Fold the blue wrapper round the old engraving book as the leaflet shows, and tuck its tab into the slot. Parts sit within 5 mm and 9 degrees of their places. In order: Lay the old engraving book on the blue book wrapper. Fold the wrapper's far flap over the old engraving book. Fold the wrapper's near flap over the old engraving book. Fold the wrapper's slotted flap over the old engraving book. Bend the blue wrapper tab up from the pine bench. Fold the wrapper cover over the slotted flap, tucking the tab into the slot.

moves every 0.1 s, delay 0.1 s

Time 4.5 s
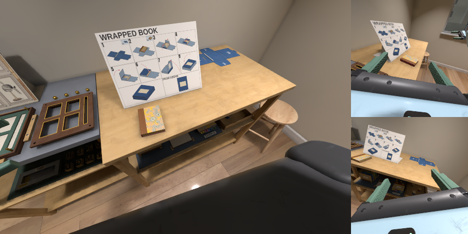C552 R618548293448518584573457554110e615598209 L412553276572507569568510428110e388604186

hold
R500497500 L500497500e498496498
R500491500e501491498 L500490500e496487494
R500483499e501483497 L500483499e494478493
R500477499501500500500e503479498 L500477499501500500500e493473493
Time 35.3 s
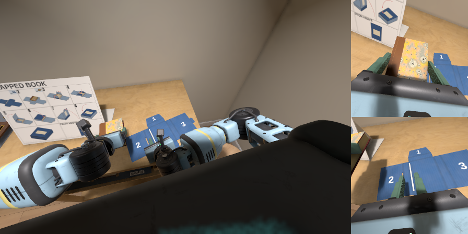C552 R469625315461556573588500547026e559589311 L430608312473564572594500535096e372575246

Re502506498
hold
hold
R511493507499498499515 L514504505500499501500
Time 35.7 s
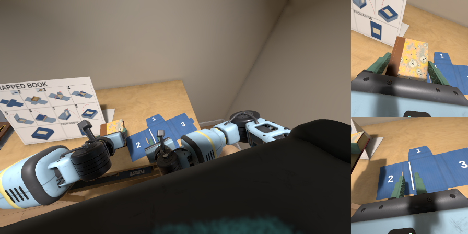C552 R470627315461557572588500547026e561590308 L430609311474565572594499535096e372576244

R524488516499496499500 L529509511500498501500
R535488525499495499500 L540512516500497500500
R541491528498494499500 L544513518501497500500
R542493528498494499500 L545514518501497501500
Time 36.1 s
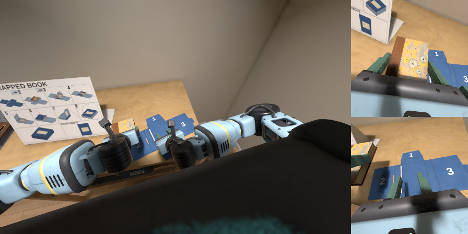C552 R481623322458559569585500553041e573584311 L443614316471565571592500538096e382582253

R542495528498494499500 L545514517500497500500
R542496528498494498500 L545514517500497500500
R542496528498494498500 L545514518501497500500
R543496528498494499500 L543514517501497500500
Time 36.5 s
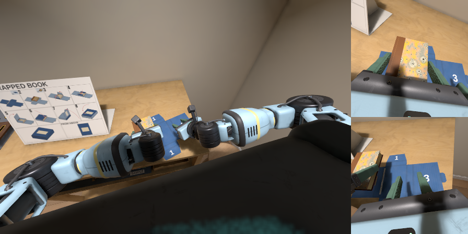C552 R500620335453562563580499560041e598571308 L463621324467564569590500543096e404589265

R541495528498494499500 L539516515500497500500
R535495524498495499500 L525520509
R527496518498496499500 L509521504
R514497509 L500514501
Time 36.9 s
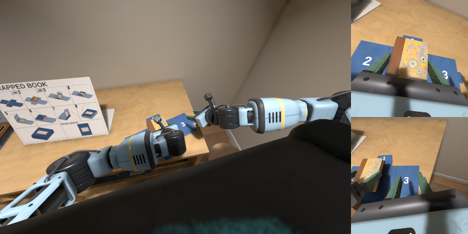C552 R515618346449564558575500566041e615559299 L476628330464564567589501547096e422592270

R503498503500499500500
R500500500
L500499500
hold
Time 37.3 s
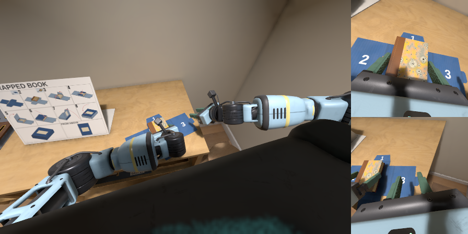C552 R519618348448564556573500568041e618556297 L477631330465565568589500546096e423593269

hold
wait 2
L503508499
L506515498
L505515498
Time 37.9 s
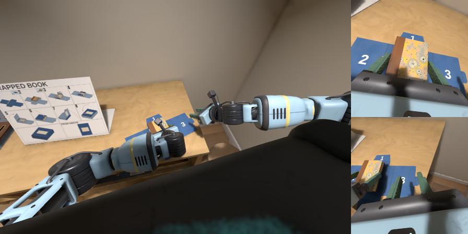C552 R519618348448564556573500568041e618556297 L477633330465565568589500546096e423594269

L503510499
L501506499
hold
hold
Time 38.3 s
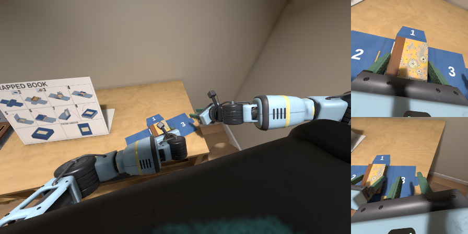C552 R519618348448564556573500568041e618556297 L479637330465564568589500546096e425596268

hold
hold
L500502500500500501514
hold
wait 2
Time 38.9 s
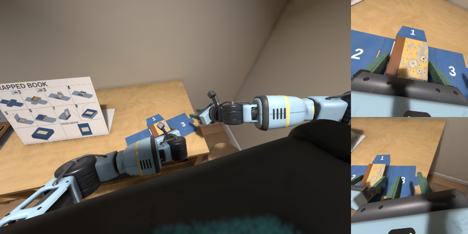C552 R519618348448564556573500568041e618557297 L479638330464564568589500546110e425596268

hold
hold
R496503494501494500500 L500485500
R492505488501490500500 L500472501e494487510
R495503491500493500500 L499479501e494478515
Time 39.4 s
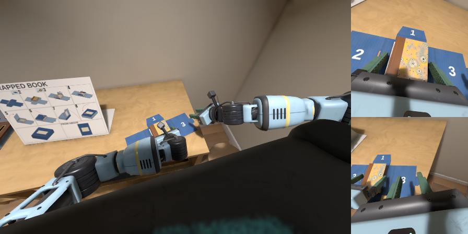C552 R518618347446564555571500571041e618556297 L479635329464564568589500546110e425595268

R498500497500497500500 Le496473518
R500500500 L500499501e498469519
L500500501e500468518
L499498501500500499500e502467517
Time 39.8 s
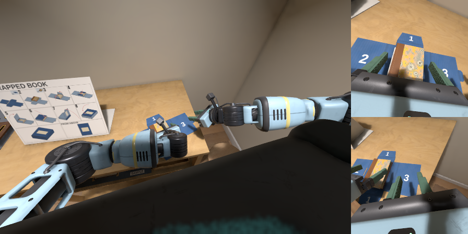C552 R517619345443564551566499575041e618556297 L479630330464564568589501546110e423584276

L500499501e504467516
Le508467515
L500499501e511466513
R500499500 Le513465511
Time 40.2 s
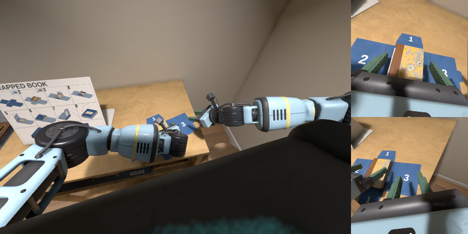C552 R517619344443564551566499575041e618556297 L479630330465564568589500546110e425569283

L500499501e516465510
R499501499 L500499501500500500460e517466508
R496502493500494500500 L498492505500505499460e503469504
R490503484501486500500 L496483510499512499460e485471501
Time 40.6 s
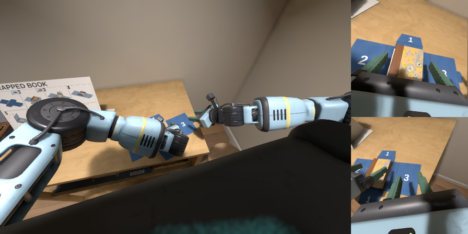C552 R517619344443564551566499575041e618556297 L478630330465564568589501546110e432554287

R487504479502482500500 L493484513498516499460
R487504478501482499500 L493490513498518499460
R488502478501482499500 L494493513498518499472
R488502478501482500500 L495497513498518499500
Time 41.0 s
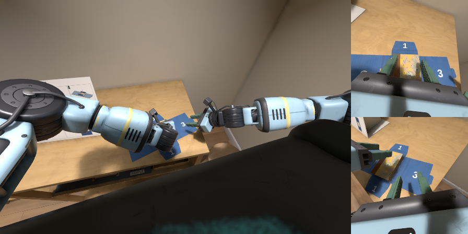C552 R512621336432563537546497589041e618554298 L476624335482566573597500525053e423543287

R488502478501482500500 L494500513499518499500
R488502478501482500500 L494500512499517499500
R488502478501482500500 L494500511499517499500e484486494
R489502478501482500500 L494500512499518499500e486485494
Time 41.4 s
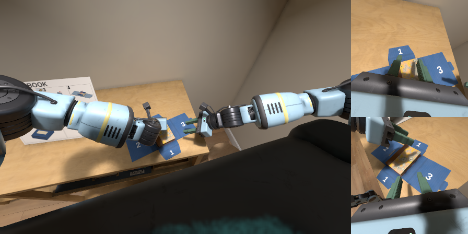C552 R507621327425563519520495598041e614548302 L474624340502567574600498498040e413539284

R490502479501482499500 L494500512498518499500
R490503479501482499500 L493501511498517499500
R489503479502482500500 L494500511499517499500
R490504478502482500500e471486515 L493500510499518499500
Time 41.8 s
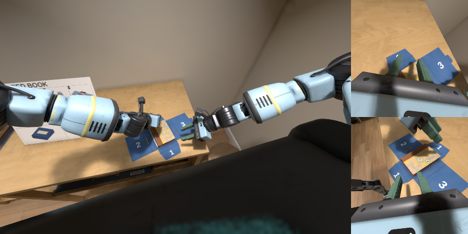C552 R502622317422563499493493599041e603537311 L471624345523569569596497472040e407534282

R491510478501482499500e471494514 L494499510499518499500
R491518478501482499500e472505513 L494500510498517499500
R491521481501484500500e475512511 L494499510498517499500
R493522484501487500500e479515509 L494501509499518499500
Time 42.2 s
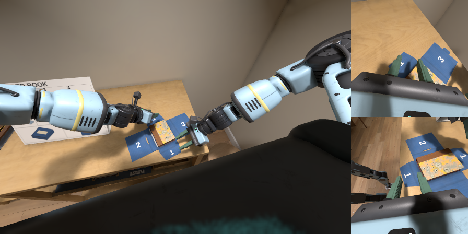C552 R497627307426564479466490593041e590535317 L468624350541569559585495447040e403533280

R496514490500492500500e487510505 L493503509499518499500
R499505497500497500500 L493506509498517499500
L494510509498518499500
L494518508498518499500
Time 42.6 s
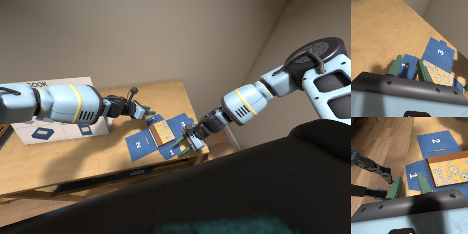C552 R495633303429564470454489588041e584539320 L465625355557569545567492427040e403536280

R500500500 L494520507499515500500
L494518506499512500500e508533502
L496511503500508499500
hold
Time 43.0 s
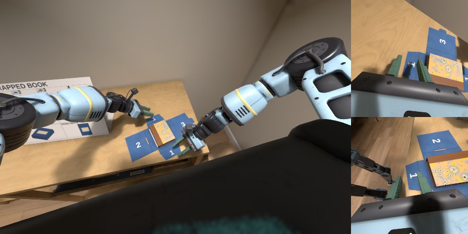C552 R495633302429564470454489588041e584539320 L463632358565569530550490414040e407550282

L500499501500500500500
L501500500
hold
hold
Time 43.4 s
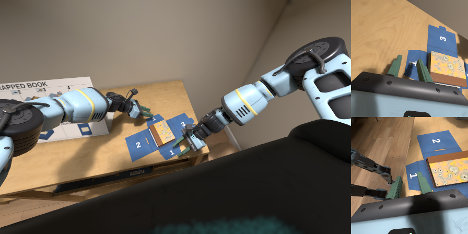C552 R495633302429564470454489588041e584539320 L462634358567569527546490412040e407552282

hold
R499507501 L502508497
R498513502 L505515494e498513497
R498513503e501515500 L505515493e497514497
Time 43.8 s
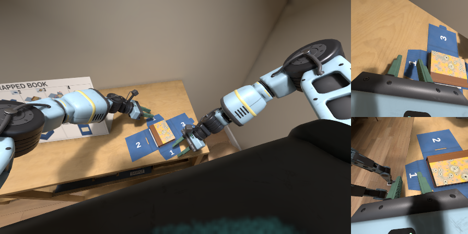C552 R495635303429564470454490588041e584540320 L463636357567569527546490412040e407553282

R498509504 L502510495e498509497
R500508502 L501508497e499508498
R500506500 L501507499e500508499
R500504500 L500505500e500505499
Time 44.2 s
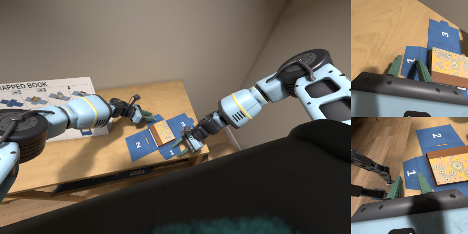C552 R494639304429564470454490588041e584545320 L464641355567569527546490412040e406558281

hold
hold
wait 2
R499501503 L501501499
R498501505 L502501497
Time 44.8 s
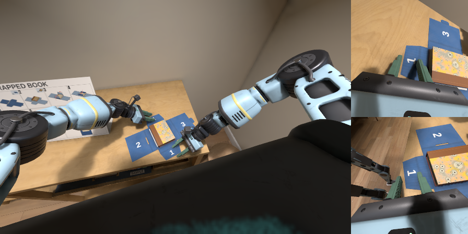C552 R494639304429564470454490588041e584546320 L464641356567569528546490412040e406559280

R497501506 L502500496
R497501506 L502500496
hold
R498500503 L501500499
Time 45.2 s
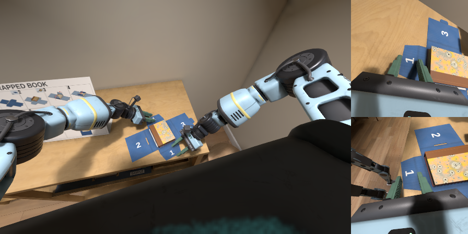C552 R494639305429564469453490588042e582545320 L464640354567569528546490412041e405558280

R498499502 L501499499
R498498502 L501498499
R499497502 L501497499
R499496502 L501497500
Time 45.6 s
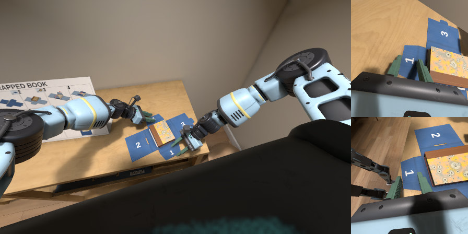C552 R494639305429564470453490588042e582545320 L465640354567569528546490412041e405557280

R500498500 L500498501
R501500498 L499500503
R502502498 L499503503
R501504499 L500504501
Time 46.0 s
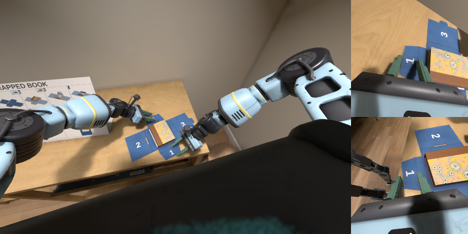C552 R494638305429564470454490588041e583545320 L464639355567569527546490412040e405557280

R499503502 L501503498
R498501503 L501501497
R498498503503501501500 L501497498497500499500
R498494502506501503500 L501494499494500497500
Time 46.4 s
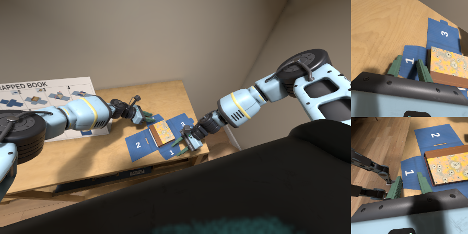C552 R494639305429564470454489588041e583545320 L465640354567569527546489412041e405558280

R499491501510500505500 L501491499491500495500
R499490501513500507500 L502490498488501493500
R499489501513500507500 L502490498486501492500
R499490502512500507500 L502491498487500493500
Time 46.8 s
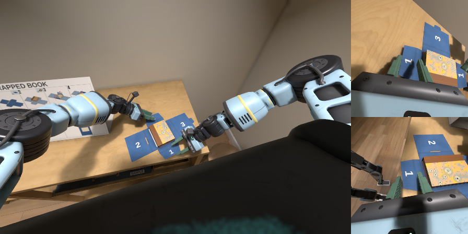C552 R494636305424562481456472585041e590548317 L464636354573567516544473414041e408558281

R498490503510500506500 L502492497490500495500
R498491504508500504500 L503492496493500496500
R498492504 L503493495496500498500
R498493503 L502493496
